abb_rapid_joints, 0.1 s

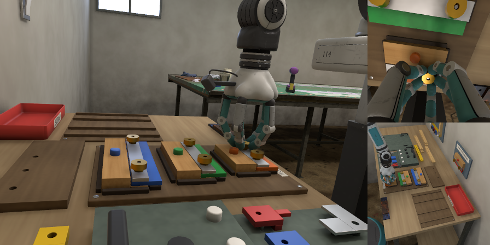R joints -8 29 135 0 16 142, 410 47 38, -1 0 -100, -71 -71 0, 22, tips 0 -20 146, 15 -10 146, 11 15 146, -6 18 146, -19 -3 146. Torso joints 782. Base. Camera 672 543 195, -24 -94 -23, -97 23 8
MoveAbsJ [-7.5,29.2,135.1,0.2,15.9,142.3], vmax, fine, tool0;
g_MoveTo 22.1;
Set_thumb [0.0,-19.5,146.1];
Set_index [15.2,-10.5,145.6];
Set_middle [11.1,14.8,145.8];
Set_ring [-6.3,18.0,145.8];
Set_little [-19.5,-3.2,146.4];
Set_torso [782.4];
Set_base [0.0,0.0,0.0];

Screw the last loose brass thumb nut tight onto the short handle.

MoveAbsJ [-7.6,28.2,135.4,0.2,16.6,142.5], vmax, fine, tool0;
g_MoveTo 30.5;
Set_thumb [0.0,-25.5,145.6];
Set_index [21.8,-11.5,145.1];
Set_middle [14.6,19.8,145.3];
Set_ring [-11.3,22.5,145.3];
Set_little [-25.0,-6.1,145.4];
Set_base [-0.1,0.1,0.0];
